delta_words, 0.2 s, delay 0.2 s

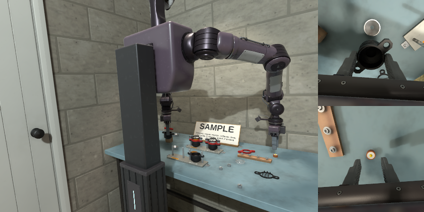R 615 376 975, 0 100 0, 66 -1 75, 40. L 38 317 1204, 0 100 0, -1 0 -100, 55. Base. Camera 439, -1 11 99, 100 7 0

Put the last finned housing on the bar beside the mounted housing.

R right 0 L right 27 up 9 near 98 ccw 1 close 5 B500500500
